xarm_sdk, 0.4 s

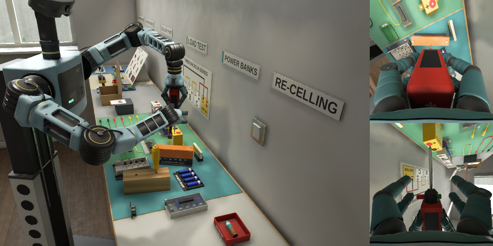R 494 151 249, 0 91 -41, -100 0 0, 72, tips 19 -44 131, 19 44 131, -19 44 131, -19 -44 131. L 495 164 315, 2 1 -100, 100 1 2, 35, tips 19 24 130, 19 -26 131, -19 -25 131, -19 23 130. Base. Camera 626 -1009 762, -6 90 -42, 100 8 3
right.set_servo_cartesian([494.3, 151.1, 248.9, 179.8, 65.9, -90.1])
right.set_gripper_position(547)
right.move_thumb(18.9, -44.1, 131.3)
right.move_index(18.6, 44.0, 131.1)
right.move_middle(-18.6, 43.8, 130.7)
right.move_ring(-18.6, -44.0, 130.9)
left.set_servo_cartesian([494.9, 163.8, 314.6, 179.1, -0.5, 90.3])
left.set_gripper_position(264)
left.move_thumb(18.8, 24.4, 130.1)
left.move_index(18.6, -26.5, 131.0)
left.move_middle(-18.6, -24.7, 130.6)
left.move_ring(-18.6, 22.8, 130.3)
base.move(0.0, 0.0, 0.0)

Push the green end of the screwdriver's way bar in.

right.set_servo_cartesian([494.4, 101.7, 259.8, 179.8, 65.9, -90.0])
right.set_gripper_position(518)
right.move_thumb(18.9, -42.9, 131.3)
right.move_index(18.6, 42.9, 131.1)
right.move_middle(-18.6, 43.2, 131.3)
right.move_ring(-18.6, -42.9, 130.9)
left.set_servo_cartesian([475.6, 163.6, 312.5, 179.1, -0.6, 90.3])
left.set_gripper_position(150)
left.move_thumb(18.4, -8.4, 114.3)
left.move_index(18.6, 22.4, 99.1)
left.move_middle(-18.6, 21.2, 100.7)
left.move_ring(-18.6, -20.8, 102.5)
base.move(0.1, 0.3, 0.0)
